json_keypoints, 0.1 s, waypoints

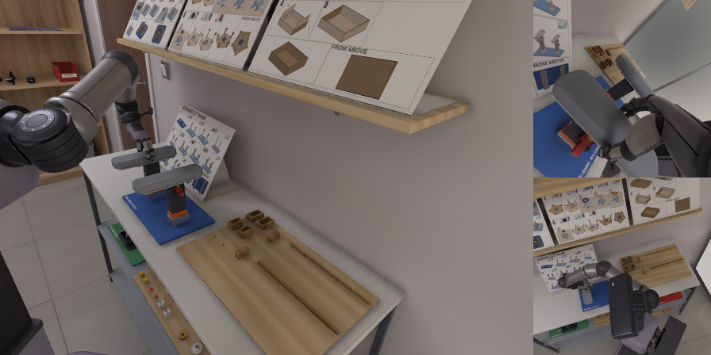R 500 -107 191, -1 1 -100, -67 -75 0, 57, tips 12 3 104, 19 73 105, 4 73 105, -9 36 47. Base. Camera -434 -631 655, 88 9 -47, 13 -99 5
{"arm": {"points": [501.1, -107.9, 310.8, 526.0, -78.7, 190.8, 474.8, -135.9, 190.8], "thumb": [12.4, 3.3, 104.4], "index": [19.2, 72.7, 105.3], "middle": [4.3, 72.6, 105.2], "ring": [-8.9, 36.1, 47.0]}, "base": [0.0, 0.0, 0.000]}

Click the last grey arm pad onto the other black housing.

{"arm": {"points": [489.7, -99.2, 349.4, 521.7, -62.5, 229.5, 456.3, -134.5, 229.4], "thumb": [12.4, -6.6, 103.8], "index": [19.2, 84.1, 105.3], "middle": [4.8, 83.5, 105.1], "ring": [-8.4, 34.5, 51.5]}, "base": [0.4, 0.4, 0.000]}
